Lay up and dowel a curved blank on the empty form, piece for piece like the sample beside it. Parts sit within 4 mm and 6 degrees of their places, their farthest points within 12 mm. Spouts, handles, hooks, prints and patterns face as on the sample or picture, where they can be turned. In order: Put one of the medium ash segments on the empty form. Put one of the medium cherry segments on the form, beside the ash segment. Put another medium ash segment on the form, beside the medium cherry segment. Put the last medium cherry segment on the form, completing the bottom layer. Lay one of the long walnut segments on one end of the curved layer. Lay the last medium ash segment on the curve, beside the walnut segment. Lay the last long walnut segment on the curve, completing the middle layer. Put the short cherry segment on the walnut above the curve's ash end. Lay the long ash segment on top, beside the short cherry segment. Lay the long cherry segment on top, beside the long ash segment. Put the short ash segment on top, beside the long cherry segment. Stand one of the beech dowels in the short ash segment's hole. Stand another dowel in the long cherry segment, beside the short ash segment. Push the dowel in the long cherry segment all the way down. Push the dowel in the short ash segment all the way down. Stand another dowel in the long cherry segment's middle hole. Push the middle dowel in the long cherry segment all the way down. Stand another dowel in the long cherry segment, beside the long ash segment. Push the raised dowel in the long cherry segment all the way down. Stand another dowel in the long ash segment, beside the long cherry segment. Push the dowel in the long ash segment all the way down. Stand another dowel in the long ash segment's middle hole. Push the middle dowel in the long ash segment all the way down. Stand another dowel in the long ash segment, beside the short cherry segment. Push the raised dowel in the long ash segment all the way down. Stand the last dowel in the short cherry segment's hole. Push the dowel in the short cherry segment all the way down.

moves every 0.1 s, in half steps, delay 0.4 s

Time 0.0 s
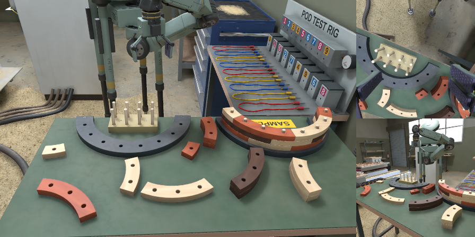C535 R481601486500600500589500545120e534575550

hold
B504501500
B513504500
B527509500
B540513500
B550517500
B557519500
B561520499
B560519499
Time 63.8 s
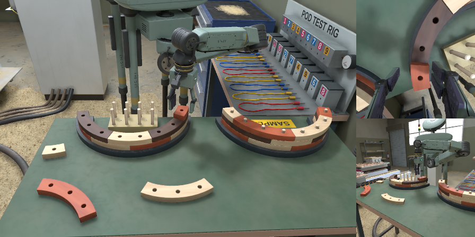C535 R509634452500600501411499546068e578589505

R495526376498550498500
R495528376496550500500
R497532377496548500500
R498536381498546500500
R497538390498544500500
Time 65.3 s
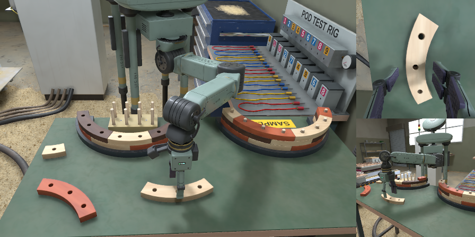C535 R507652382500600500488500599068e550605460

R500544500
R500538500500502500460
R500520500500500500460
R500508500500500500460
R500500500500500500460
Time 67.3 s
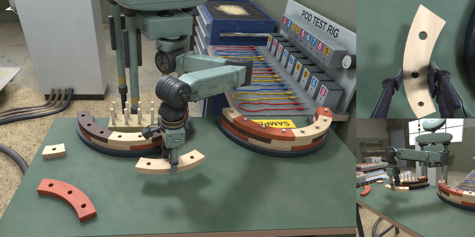C535 R500644403501600499471501596046e560601469

R466474599502476502500
R473488578502482502500
R486510548504488502500
R493524525
R499520508502498500500
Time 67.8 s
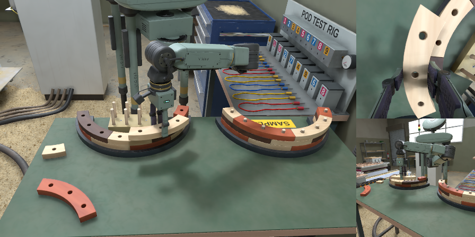C535 R490634431500600499449501586046e565592479

hold
hold
hold
R500500500
R502506502
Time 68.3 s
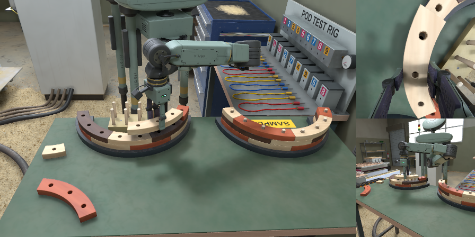C535 R488637438500600500445500583046e566591481

R502518502500500502500
R502524502
R504524503
R504518503
R502516502
R500510502
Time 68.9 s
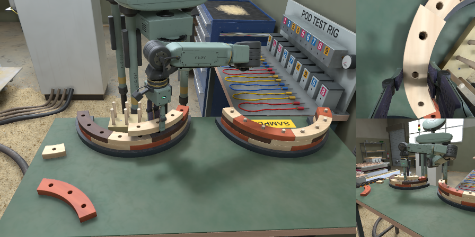C535 R489641438500600500445500583046e567593481

R500504500
R500500500500500500516
hold
hold
hold
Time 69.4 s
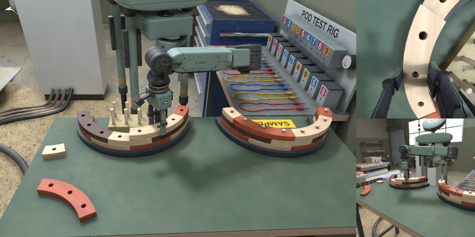C535 R489644439500600500445500583046e568595481

hold
hold
R500488500
R500464500500498500500
R488452487500488500500
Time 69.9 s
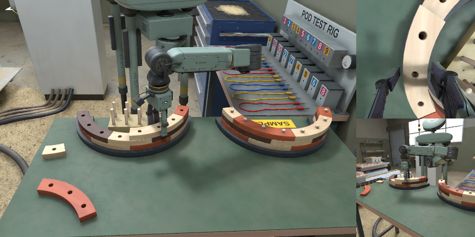C535 R489644439500600500445500583062e568595481

R468456468500470500500
R445472446502448500505
R425488427502430500500e422464437
R413498414500418500500e412494420
R409508410498414498500e406502421
R409516410498414498500e401496431
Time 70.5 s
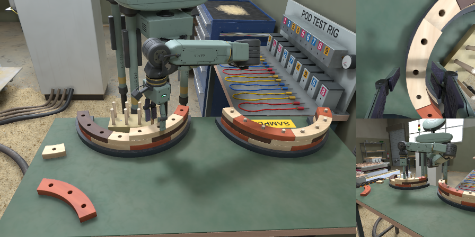C535 R485635434499600500433499574062e561587477

R411518412498414500500e401514433
R411522410498414500500e398526438
R411528412498416500500e391522447
R411530412498416498500e384518458
R411534414496416498500
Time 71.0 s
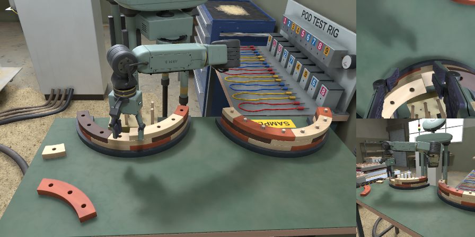C535 R462636412500600501400500509067e536586457

R418538419496422500500
R427542426496430500500
R445542444498446500500
R461540462498464500500
R479530478498480500500
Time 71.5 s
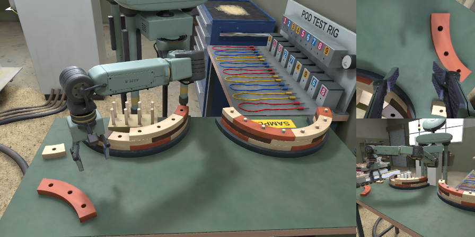C535 R439643390500600501421501438067e505592446

R493516491
hold
hold
hold
R498522498
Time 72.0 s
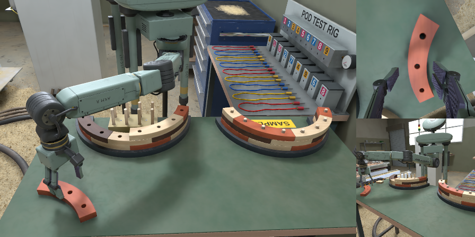C535 R428652379500600501449501414067e489599445

R498540498
R500548498
R500536500498500500460
R500520500498500500460
R500508500500500500460
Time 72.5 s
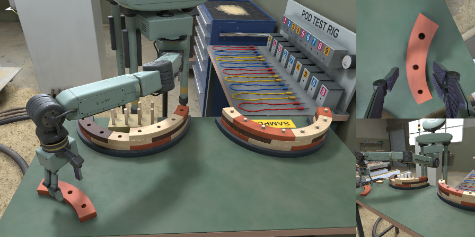C535 R428655378500600500449500414067e490601444

R502502500500500500460
R500500500500500500460
R500500500500500500490
R500500500500500500490
R500500500500500500490
